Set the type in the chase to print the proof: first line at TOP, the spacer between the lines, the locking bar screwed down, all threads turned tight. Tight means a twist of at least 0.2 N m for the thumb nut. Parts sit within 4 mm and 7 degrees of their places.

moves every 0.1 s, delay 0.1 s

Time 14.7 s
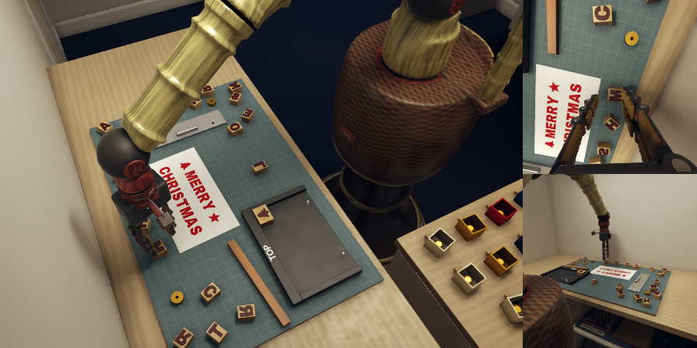C553 R443701359501600500425501434044e516576414

R496504499499508501500
hold
hold
hold
R500502501
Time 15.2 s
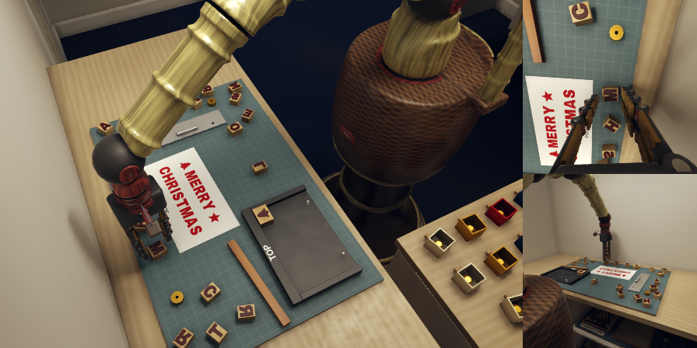C553 R441703358500600500419500442044e514580413

R500505501
R501508501
R501508501
R501507501
R500503501
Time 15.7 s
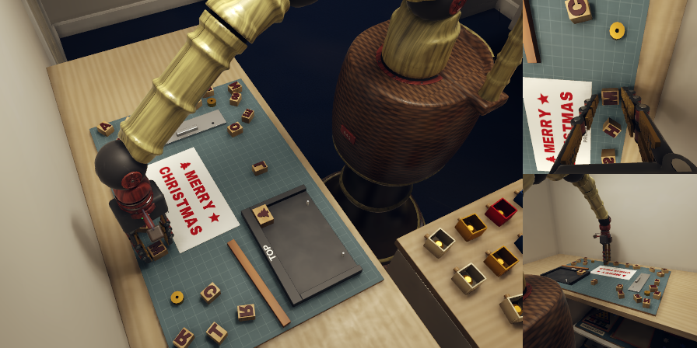C553 R441707358500600500419500442044e514582413

R500500501
hold
R501498502500500500486
hold
hold
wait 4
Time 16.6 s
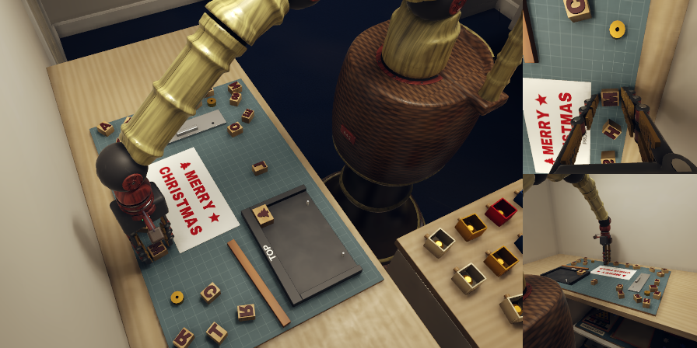C553 R441708358500600500419500442043e513583412

hold
hold
hold
R501498501500500500495
hold
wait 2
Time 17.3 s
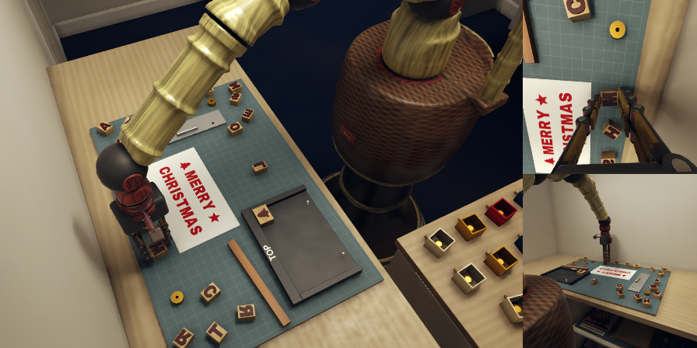C553 R441708358500600500419500442033e513583412

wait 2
R500492501
R500485501
R500479501
R502478502500499500500
R505481503500495500500
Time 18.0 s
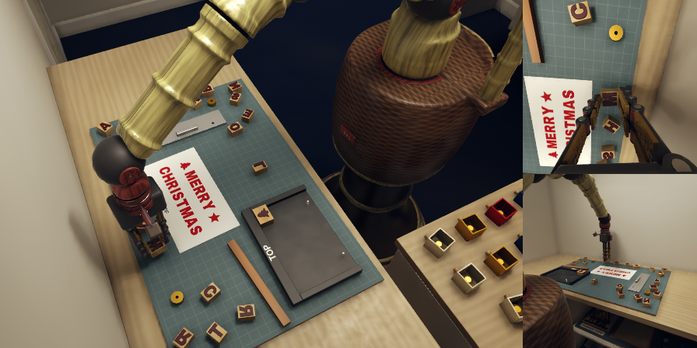C553 R441702358500600500419500442033e514580413

R509485503500489500500
R517489504500477500500
R525491506500466499500
R532493508500458499500
R536493508500453499500
